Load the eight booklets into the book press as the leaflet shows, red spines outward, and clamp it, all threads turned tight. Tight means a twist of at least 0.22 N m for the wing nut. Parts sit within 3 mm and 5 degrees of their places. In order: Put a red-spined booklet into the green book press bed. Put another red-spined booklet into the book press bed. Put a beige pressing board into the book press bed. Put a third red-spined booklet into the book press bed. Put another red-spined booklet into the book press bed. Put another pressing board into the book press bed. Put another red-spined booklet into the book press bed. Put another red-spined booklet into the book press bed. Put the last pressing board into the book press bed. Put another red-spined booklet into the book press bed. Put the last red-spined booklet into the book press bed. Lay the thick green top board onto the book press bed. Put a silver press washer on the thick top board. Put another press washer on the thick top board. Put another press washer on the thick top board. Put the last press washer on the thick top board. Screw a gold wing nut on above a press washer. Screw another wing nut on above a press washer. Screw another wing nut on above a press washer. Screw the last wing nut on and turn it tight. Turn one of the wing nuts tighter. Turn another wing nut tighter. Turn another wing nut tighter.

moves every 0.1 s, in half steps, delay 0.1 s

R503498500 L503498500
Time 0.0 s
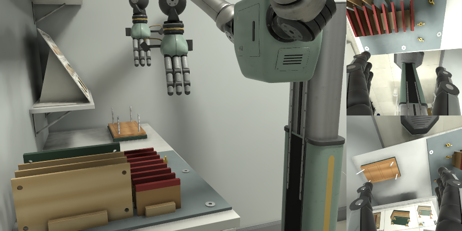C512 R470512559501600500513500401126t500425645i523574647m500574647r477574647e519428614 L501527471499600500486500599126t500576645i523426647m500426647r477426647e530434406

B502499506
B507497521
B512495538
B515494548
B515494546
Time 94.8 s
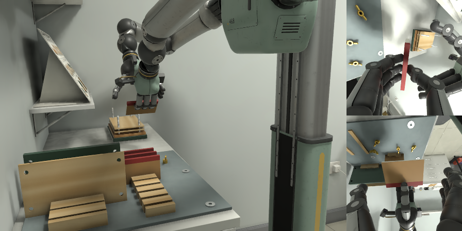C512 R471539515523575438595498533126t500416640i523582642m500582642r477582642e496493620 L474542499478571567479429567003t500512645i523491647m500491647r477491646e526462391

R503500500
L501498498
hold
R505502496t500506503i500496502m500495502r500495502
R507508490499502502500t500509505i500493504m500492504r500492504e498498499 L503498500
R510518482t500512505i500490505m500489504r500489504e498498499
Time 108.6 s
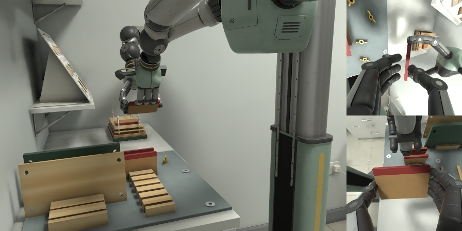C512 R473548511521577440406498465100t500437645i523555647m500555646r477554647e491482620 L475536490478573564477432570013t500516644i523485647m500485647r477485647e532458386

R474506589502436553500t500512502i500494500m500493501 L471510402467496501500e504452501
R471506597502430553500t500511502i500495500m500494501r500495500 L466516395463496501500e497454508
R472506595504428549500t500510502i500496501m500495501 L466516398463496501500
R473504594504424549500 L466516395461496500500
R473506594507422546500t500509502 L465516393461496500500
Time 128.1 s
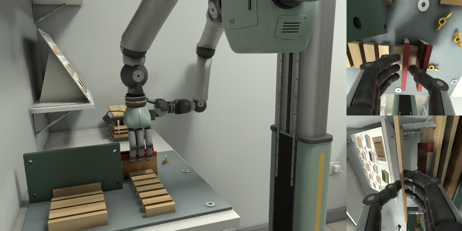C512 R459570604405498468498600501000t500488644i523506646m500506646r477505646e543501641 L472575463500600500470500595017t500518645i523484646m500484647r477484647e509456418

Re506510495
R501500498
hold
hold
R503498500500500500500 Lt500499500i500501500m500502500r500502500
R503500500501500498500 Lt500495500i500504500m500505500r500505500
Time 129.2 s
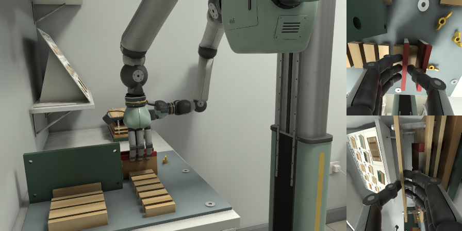C512 R459573604405503468503600502000t500488644i523506646m500506646r477505646e546501641 L472575463500600500470500595007t500514645i523489647m500489647r477489647e509456418

R501504498502500494500 Lt500494498i500502499m500503499r500503499
R501502498501498496500 Lt500484492i500506496m500508496r500507496
R501500498 Lt500475486i500510494m500512494r500511494
R501498498501500498500r500485493 Lt500474485i500512494m500513493r500512493
Lt500475486m500513494r500513494
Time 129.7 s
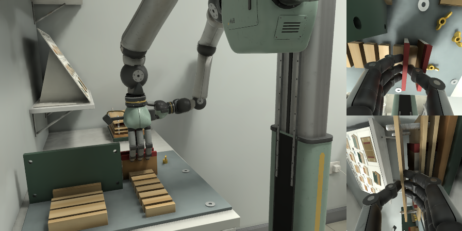C512 R459574604406509467508600503000t500488644i523506646m500506646r477505646e544498642 L472575463500600500470500595004t500512644i523490646m500491646r477491647e509456418

Lt500476487i500512495
hold
Rt500518491i500491496m500492497r500488495
R501498498t500506498i500497499m500497499r500496499 L503494500
R504500498t500499500i500501500m500501500r500501500 L503490500
R506500499 L501484498
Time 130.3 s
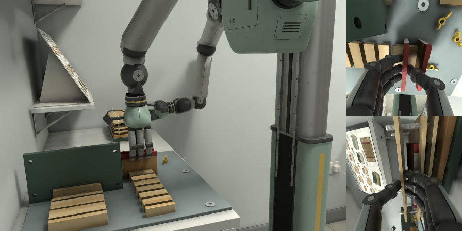C512 R459574604406510468509600504002t500487644i523506646m500506646r477506647e544498643 L473575463500600500470500595003t500512644i523491646m500491646r477491646e509456418

R509498501i500501500m500501500 L501478498
R513498502t500500499i500501500m500501500r500501500 L503470500
R518498503t500498499i500503499m500503499r500503499 L504462501
R519496504t500493500i500509500m500510500r500509500 L507456500
R521494505t500489500i500514500m500513500r500514499 L510454500
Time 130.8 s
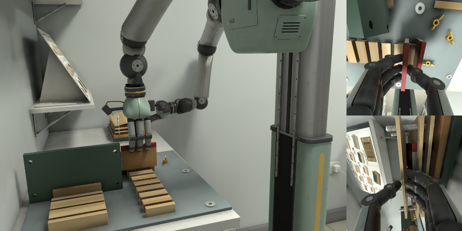C512 R461575605406510467509600504007t500485644i523509646m500509646r477509646e545498643 L473567463499600500470500595003t500512644i523490646m500491646r477491646e509452416

R525488506t500487501i500514500m500514501r500515500 L513450502
R532476503t500486501i500516500m500513501r500514500e515480510 L518448503
R538448488t500487500i500513500m500513500r500513500e518458520 L520448507503500500500
R542422471t500487500i500512500m500513500r500512500e509438526 L519448511504500501500
R539420452499494502500t500487500i500511500m500513500r500512500e488438521 L516458516509500501500
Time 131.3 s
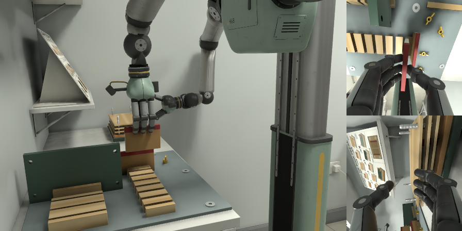C512 R469566605406510468509599504043t500468645i523530646m500528647r477529646e548491646 L476554465499600501469499595003t500512644i523490646m500491646r477491646e512443413

R530428436498484503500t500487500i500511500m500512500r500512500 L510468524517500504500
R519442418498472503500t500487500i500512500m500512500r500512500 L505478531521500505500
R510456399498462503500t500487500i500512500m500512500r500512500 L499486536524500507500
R500468385497452505500t500487500i500512500m500512500r500512500 L497490539526498508500
R496476377495446507500t500486500i500512500m500512500r500512500 L498490540528498510500
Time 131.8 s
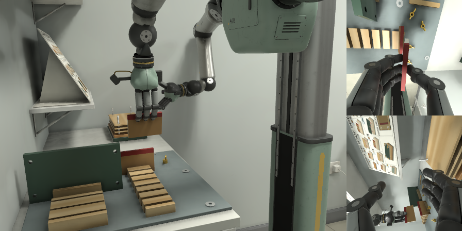C512 R475551583416508447507600504079t500450645i523547646m500546647r477546647e540478649 L477547474494598518470481593003t500511644i523490646m500491646r477491646e517442406

R495478374497444505500t500488500i500512500m500512500r500512500 L500490539528500510500
R495478374498444503500t500487500i500512500m500512500r500512500 L501490540529500508500
R494480383498448496500t500488500i500511500m500512500r500512500 L497490539529500508500
R493482395499452487500t500487500i500511500m500511500r500510500 L497490539529500508500
R494482411502458472500t500488498i500510500m500510500r500512500 L498490540528500510500
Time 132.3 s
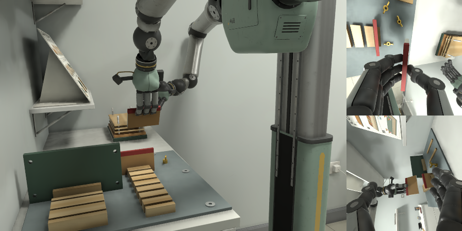C512 R474545549450504414505600502115t500432645i523564647m500565647r477564647e534478648 L476545486486590542472456585003t500511644i523490646m500491646r477491646e521449398

R495484428509466460500t500488496i500511498m500511498r500511498 L500490539528500510500e514530480
R495486445515476447500t500488494i500511496m500511496r500512496 L499490536526500508500
R497486456521484439500i500509496m500509496r500508496 L499492533524500507500
R498488462525490437500 L500494527521500508500
R495490462528494436500t500498499i500503498m500503498r500503498 L501494520517500504500
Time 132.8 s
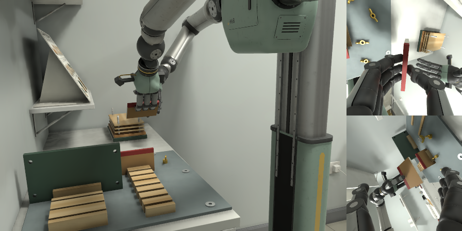C512 R473542532479529407546587517126t500417641i523580643m500580643r477580643e527472647 L474543496480576562477435573003t500511644i523490646m500491646r477491646e525458393

R495488462530500436500 L500494514512500504500
R496488463534502438500 L500496507
R498490464537504440500 L503500502503498502500
R498490462537508443500
R499490460540510447500
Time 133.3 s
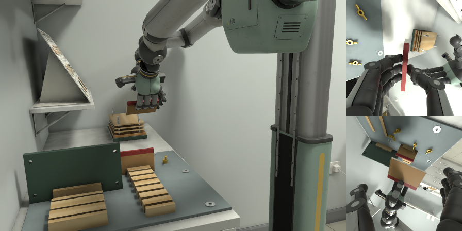C512 R472540523504560420585540534126t500416640i523582642m500582642r477582642e519486640 L474543500478571567478429567003t500511644i523490646m500491646r477491646e526462391

R500490461540512450500
R501494471533510464500e412508424
R502496480523506477500e440488453
R504496491512502489500e467490474 L504496501
hold
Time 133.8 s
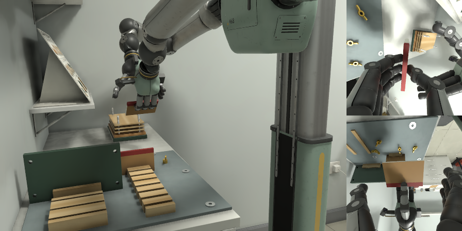C512 R471539515521576439595500532126t500416640i523582642m500582642r477582642e497494621 L474543499478571567478429567003t500511644i523490646m500491646r477491646e526462391

hold
R503500500500500500500
Rt500503502m500499501r500498501
R505506493t500507504i500496503m500495503r500495503
R508512486498500499500t500510505i500493505m500492505r500492505e496502495
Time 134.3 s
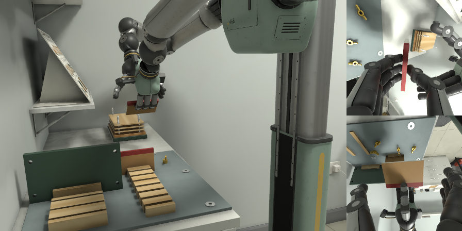C512 R471539515521577439595499532126t500417641i523582642m500582642r477581642e496493620 L474542499478571567478429567003t500511644i523490646m500491646r477491646e526462391

R509524477497500498500t500512504i500490505m500489504r500489504e494502491
R511534471t500510502i500488503m500488502r500488502e493510485
R510530472497498500500i500488501m500488501r500488501
R508520481t500502500i500489500m500490500r500490500
R506508492498500499500i500490500m500490500r500490500
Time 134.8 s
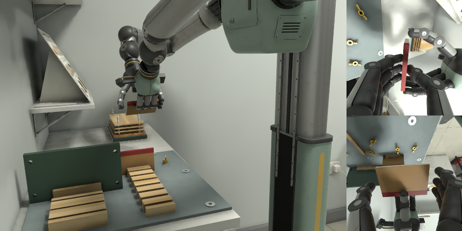C512 R473547509523575438594499533117t500430645i523566647m500565647r477565647e495495617 L474542499478571567478429567003t500511644i523490646m500491646r477491646e526462391

Rt500503500i500490500m500491500r500496500 Li500513494r500514493
R503498500t500507500i500496500m500496500r500496500
Rt500510500i500496500m500497500r500496500
Rt500511500i500501500m500501500
Rt500503501i500498500m500497500r500498500
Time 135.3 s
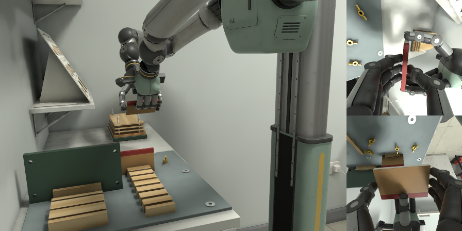C512 R474547509523574437595498533103t500437645i523557647m500557647r477557647e495496617 L474542499477571567478429567003t500511644i523490646m500491646r477491646e526462391

Rt500512503i500491501m500491501r500493501
Rt500523503i500484501m500484501r500486502
Rt500527502i500484501m500484501r500485501
Rt500530500i500482500m500481500r500483500
Rm500482500 Lt500481491i500511496m500511496r500511495
Rt500528500i500483500m500483500r500484500 Lt500493497i500504498m500504498r500504498
Rt500527500i500485500m500484500r500486500 Lt500501500i500499500m500499500r500499500
Rt500524500i500486500m500486500r500487500 L504496498
Rt500521501i500488500m500487500r500489500 L505494496t500501500
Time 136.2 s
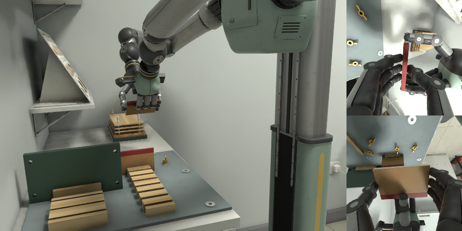C512 R474548509523575437595498533099t500438645i523555647m500555647r477555647e495496617 L474542499477571567478429567006t500513644i523489646m500489647r477490646e526462391

Rt500519501i500489500m500488500r500490500 L507488490i500499500m500499500r500499500
Rt500517502i500491501m500490501r500492501 L508480481498502499500t500502500i500498500m500498500r500498500
Rt500515502i500492501m500492501r500493501 L510472465494500498500t500503499i500496499m500496499r500496499
R501500506502500501500t500513502i500494501m500493501r500495501 L509472452490500498500i500497500m500497500r500497500
R489504544512500504500t500512502e496470517 L503490451476502493500t500502500m500497500r500496500
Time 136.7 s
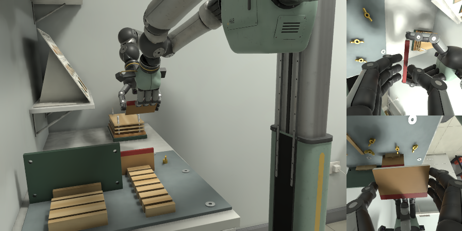C512 R474547509523575437595498533100t500437645i523555647m500555647r477555647e495496617 L475538494478573565478431569011t500515644i523486646m500487646r477487646e529459388

R474506589523500509500i500493500e497438535 L492514453460502487500i500498501
R466508615528502510500t500513502e503426541 L485528458450500484500t500501501m500498500
R467510621529502508500t500514502r500494500e505430535 L483534459445500484500
R467510616529500511500e505438528 L484538457445500484500
R467508613529500511500e506442523 L485540455447500485500
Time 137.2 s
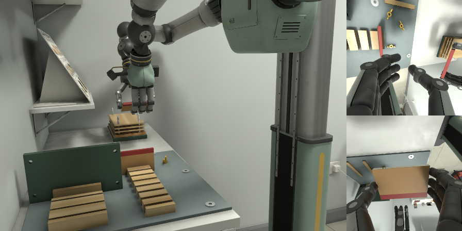C512 R465550535517588455595498532101t500437645i523555647m500555647r477555647e496482625 L472544480490594532471467590016t500517645i523484647m500484646r477484646e521445399

R468508612530502509500e506448519 L489548460456500486500
R468508612530502509500t500513502m500493500e507458515 L492556470465500490500
R468510612531500512500e505466511 L495568482477502494500
R468512612531500512500e506470509 L499574492490502498500
R468512612529502511500t500512502i500494501r500495501e507482507 L503562495
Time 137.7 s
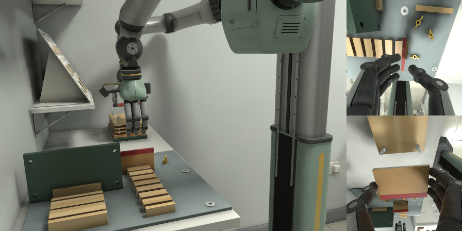C512 R455554567507598481595499531101t500437645i523555646m500555646r477555646e499468632 L470559472501600501470499595016t500518645i523484647m500484646r477484646e508446421

R469514603528502510500t500511502m500494501e507494505 L504540498
R478530577521500508500e498504499 L503520500
R487546547514500505500t500512502 L504506498
R496546519508500503500t500513502i500493500m500493500r500494500
R500534503t500515502m500492500
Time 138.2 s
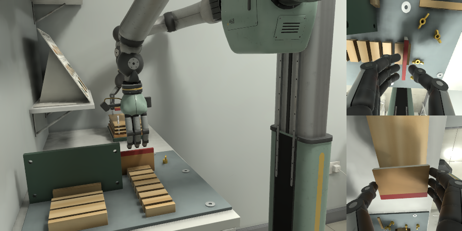C512 R448563589501600499595500530101t500437645i523555647m500555647r477555647e501467633 L470567472500600500470500595016t500518645i523484647m500484646r477484646e507452423

R504518498i500492500r500493500
Rt500514502i500493501r500494501
R504498498t500513502m500493501
Rt500512502i500494501m500494501r500495501
L503500500
R501506498t500513501m500493500 L503508500
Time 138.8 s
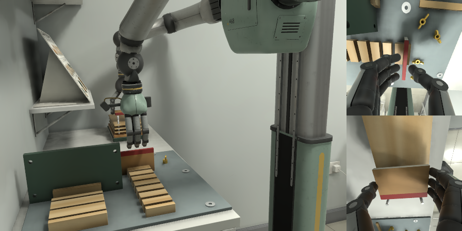C512 R448566589500600500595500530101t500437645i523555647m500555647r477555647e500468633 L470567472500600500470500595016t500518645i523484647m500484646r477484646e507452423

R504514498t500514502i500493500m500492500r500494500 L503518500
R504524498500502500500t500515502i500492500 L503526500499498502500
R504530498t500514502 L503528500
R504524498499500502500t500513502i500493501 L504522498
R504514498 L504514498
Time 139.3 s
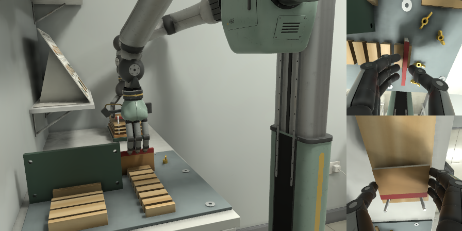C512 R448572589501600500596500530100t500437645i523555646m500555646r477555646e500470632 L470573472500600500469500595016t500518645i523484647m500484646r477484646e506456425

Rt500512502i500494501m500493501r500495501 L503506500500500500500
Rt500511502m500494501
hold
Rt500512502
Rt500510501i500495500m500494500r500496500 Lt500499500i500502500m500501500r500501500
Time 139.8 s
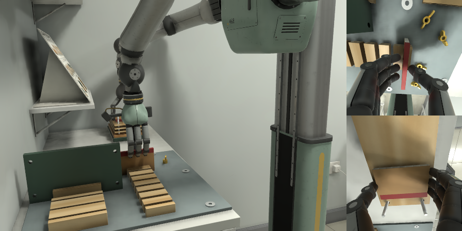C512 R448574589500600500595500530101t500437645i523555647m500555647r477555647e499471632 L470575472500600500469500595016t500518645i523484647m500484646r477484646e506457425

Rt500504501i500498500m500498500r500498500 Lt500495500i500505500m500504500r500504500
R503498500t500499500i500501500m500501500r500501500 L504500498
R503496500 Lt500495500i500505500m500505500r500504500
R503492500t500499500i500501500m500501500r500501500 Lt500495500i500505500m500505500r500505500
R503478500t500499500i500501500m500501500r500501500 Lt500500501i500501500m500505500
R502462497500502500500t500497500i500503500m500503500r500503500 Lt500501500m500502500r500505500
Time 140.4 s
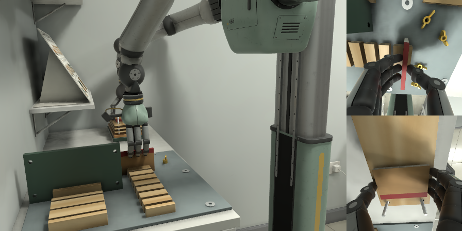C512 R448573589500600499595500530104t500435645i523556646m500556646r477556647e500471632 L470575472500600500469500595007t500513645i523489647m500488647r477488646e506458425

R504438491498508499500t500495500i500508500m500508500r500507500 Lt500491496i500505498m500503499r500503499
R509424484497516498500t500494500i500511500m500510500r500510500 L501496498t500480490i500510495m500508496r500507496
R513434468492540494500t500496501i500512500m500509500r500510500 L503490500t500472485i500515494m500512494r500511494
R520458448487564491500t500492499i500507501m500511500r500511500 L503482500t500475486i500514494m500512494r500512494
R522474434485578487500i500511498m500511498r500512498 L501468498m500513494
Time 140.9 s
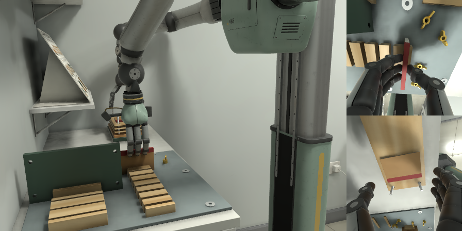C512 R449558585501600496599499514120t500429645i523567646m500566647r477566647e501467634 L470574472500600500469500595004t500511645i523490646m500490646r477490646e506457425

R522480430483584483500t500489496i500511496m500512496r500512496e487498491 L501454498r500513494
R522480427483586479500t500491496i500510496m500509496r500508496 L509440501
R523478428486588475500i500506497r500505497 L516430502
R525480430487586474500t500497498 L523424506503500500500e513446485
R523480428488584472500 L528426512506500502500
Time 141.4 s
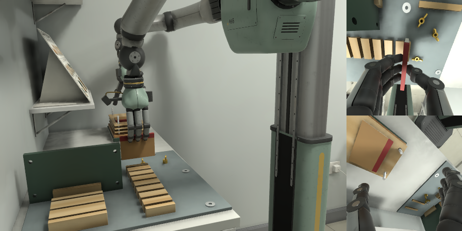C512 R455552566508597479578481441126t500417641i523581643m500581643r477581643e500467632 L471561472500600500469500595003t500511644i523490647m500490646r477490646e508448422

R525480427489584468500 L524438522514500505500
R523480428489582463500 L515458528523500506500
R522480427489582460500 L506472536533500509500
R523482428493580458500 L503484541539500510500
R523482428493578454500 L502488543541500512500
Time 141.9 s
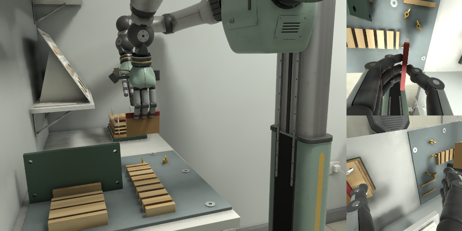C512 R461547546514591461505461408126t500416640i523582642m500582642r477582642e497470630 L475547480494598517470482594003t500511644i523490647m500490646r477490646e514442411

R523480428495578452500e489510488 L501486544542500513500
R524480431495574452500 L501486544542500513500
R525480430495574448500 L501488544542500513500
R524482431496570446500 L501490540538500512500
R520482436497562449500 L500490534534500511500
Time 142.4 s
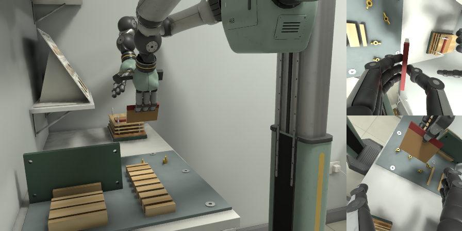C512 R467542527520582446428475435126t500416640i523582642m500582642r477582642e495474627 L474544493484584552474446580003t500511644i523490647m500490646r477490646e522454396

R516486450497548459500 L500492524526498508500
R513492468500530473500 L501496516515498506500
R508496486499514487500 L503496507508500503500
R503496495
hold
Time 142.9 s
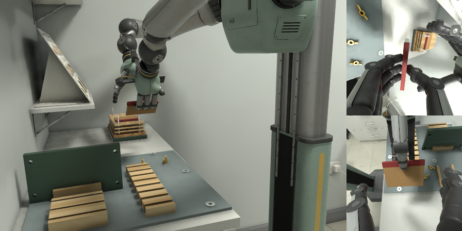C512 R471540515523575438405502468126t500416640i523582642m500582642r477582642e493478624 L474542499478571567478430568003t500511644i523490647m500490646r477490646e526462391

R503498500500500500500
R503500500t500504502i500497501m500497501r500497501
R505504493t500507504i500493503m500493503r500494503
R506512487t500510504i500490504m500490504r500491504
R511524478499502502500t500511503i500489503m500489503r500489503 L503498500
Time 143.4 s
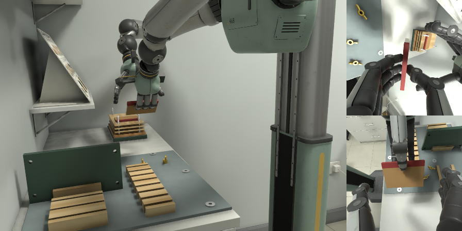C512 R471540514523575437405502468126t500420642i523578644m500578644r477578644e493478624 L474542499478571567478429567003t500511644i523490647m500490646r477490646e527462391

R513532470499504502500t500509502i500491502m500491502r500490502
R514528473t500504501i500491501m500491501r500491501
R508518481i500491500m500491500r500491500
R506510492t500502500i500490500m500490500r500490500
Rt500506500i500490500m500490500r500490500
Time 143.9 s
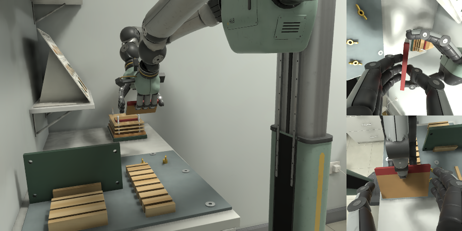C512 R473547509521574437405501470116t500429645i523563647m500563647r477563647e492483620 L474542499478571567478429567003t500511644i523490647m500490646r477490646e527462391

R503498500t500509500i500495500m500495500r500495500
Rt500511500i500499500m500496500r500499500
Rt500509500i500499500m500499500r500499500
R504498498t500503502i500495501m500495501r500495501
Rt500513503i500488501m500489501r500488501
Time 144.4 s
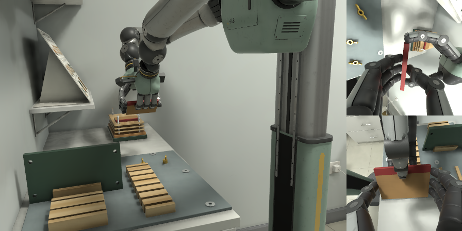C512 R473547509521574437405501470102t500438645i523558646m500558646r477558646e491483620 L474542499478571567478429567003t500511644i523490647m500490646r477490646e527462391

Rt500525502i500482501m500482501r500482501
Rt500527502
Rt500530500i500482500m500482500r500482500
Rt500527500i500483500m500483500r500484500 Lt500481490i500512495m500511495r500511495
Rt500525500i500484500m500484500 Lt500493497i500505498m500504498r500504498
Rt500523501i500486500m500486500r500486500 L501498498t500501500i500499500m500499500r500499500
Rt500520501i500488500m500488500r500488500
Rt500517501i500489500m500490500r500490500 L502496497i500499500m500499500r500499500
Rt500515502i500491501m500491501r500491501 L504490491t500500499i500499500m500499500r500499500
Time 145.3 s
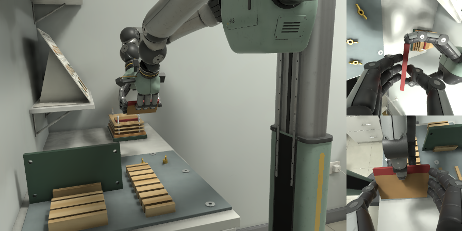C512 R473547508521574437405501470100t500437645i523554646m500554646r477554647e491483620 L474542499478571567478429567007t500513645i523489647m500488647r477488646e527462391

Rt500513502i500492501m500493501r500493501 L505482482t500502500i500498500m500498500r500498500
Rt500511502i500494501m500494501r500494501 L507472466497500500500t500507500i500493500m500494500r500494500e518472481
R499498504500498503500t500510501r500495500 L506466450493500500500t500510500i500492500m500492500r500492500e524464476
R491500538502474526500t500510502i500495500m500495500e502478511 L490478434483498500500t500508500r500494500e516456487
R480504577503446548500i500494500m500494500e508464523 L472500422470496501500t500504500
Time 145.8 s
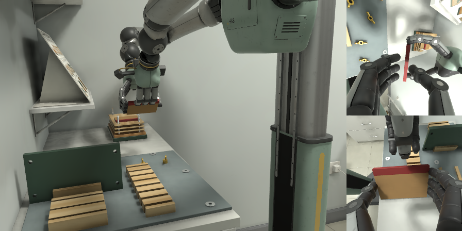C512 R473548510521575437406499467101t500436645i523554647m500554647r477554647e492483620 L474536490478573564478432570019t500519645i523482647m500482647r477482646e531457387

R471504597504432557500t500511502e515462528 L456512413460494501500
R471508600504428557500e518468527 L450520411456494501500
R471508600505424555500t500510502i500496501m500496501e517470524 L446522406453494501500
R473506598506424551500r500496500e513472519 L447522404453494501500
R472504595508422547500i500496500m500496500 L447522404453496501500
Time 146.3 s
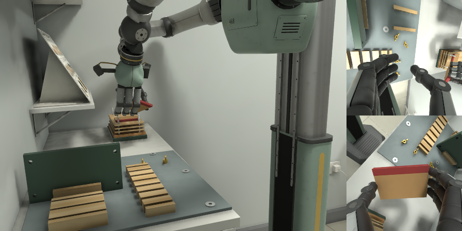C512 R464550536516586452457462418101t500436645i523554647m500554647r477554646e496473628 L462541465475592531474463589025t500522645i523480647m500479647r477480646e528445391

R475506595509420546500t500511502i500495500m500495500 L448524407454496499500
R475506595510418541500t500512502i500494500m500494500r500494501 L447524416460494498500
R474506596511418540500t500511502r500495501 L444526427466496500500
R472506595512416538500m500495501 L441532444477498501500
R472506595513414534500i500495500 L440534463487498501500
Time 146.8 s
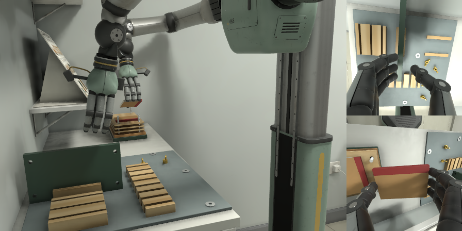C512 R456552563510594468540467415101t500436645i523554646m500554646r477554647e501468634 L446547441476597496470497595025t500522645i523480647m500479647r477480646e518441405

R473506594515414530500 L453528477
R474506596517412529500 L468518487
R475506595516412523500 L487508494
R474506596518410520500 L500500497
R475506595519412518500
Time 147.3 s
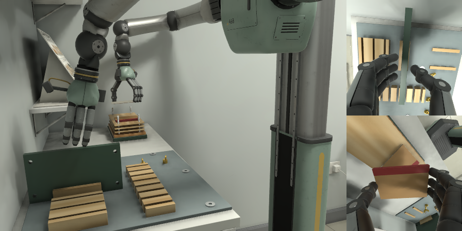C512 R447555590505599487596492472101t500436645i523555646m500554647r477554647e505466636 L436553437476597492469500595025t500522645i523480647m500479647r477480646e512446412

R477510589520418514500
R481528565516438509500t500512502i500494501m500494500r500494500
R488544538509460504500e487506491
R494544515505480503500
R499532502
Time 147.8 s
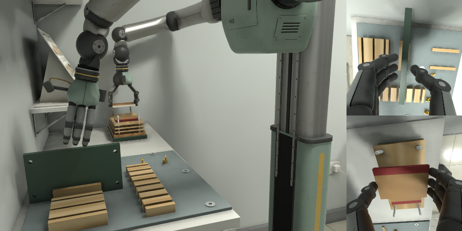C512 R442562609501600500596499529101t500436645i523554646m500554646r477554646e505466637 L437553437475597492469500595025t500522645i523480647m500479647r477480646e512446412

R506520499
Rt500511501r500495500
hold
hold
R502506497 L501508498
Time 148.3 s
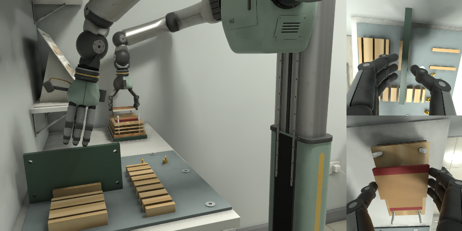C512 R442566609500600500595500530101t500436645i523554646m500554646r477554646e505467636 L437553437475597492469500595025t500522645i523480647m500479647r477480646e512446412

R502516497t500510502i500495500m500495500 L500520497
R504524498t500509502m500496500r500496501 L500528497
R504528498502500501500 L497528498
R504524498t500509502i500496501 L497526498
R504514498 L500522497
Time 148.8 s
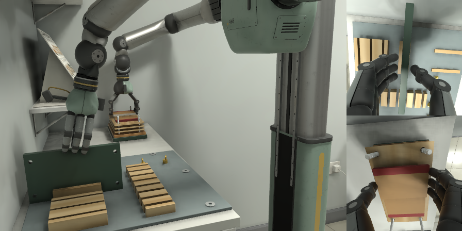C512 R442572609499600501595500530101t500436645i523554646m500554646r477554647e504468635 L435559436476597492469500595025t500522645i523480647m500479647r477480646e511450413

Rt500510502 L500514497
Rt500511502i500494500m500495501r500494500 L501508498
Rt500512502m500494501 L501502498
Rt500513502
Rt500512502
Rt500511502
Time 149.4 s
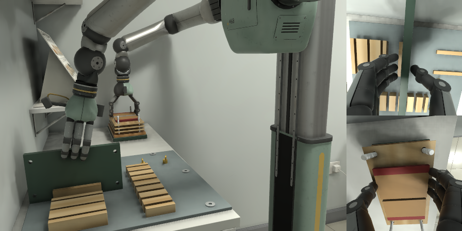C512 R442574609500600501595500530101t500436645i523555646m500555646r477554646e503469635 L435562436475597492469500595025t500522645i523480647m500479647r477480646e510453414

hold
hold
R504500498500498503500t500510502r500495501
Ri500495501m500495501
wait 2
R501500498t500505501i500498500m500498500r500498500 L503500500t500497500i500505499m500504500r500503500
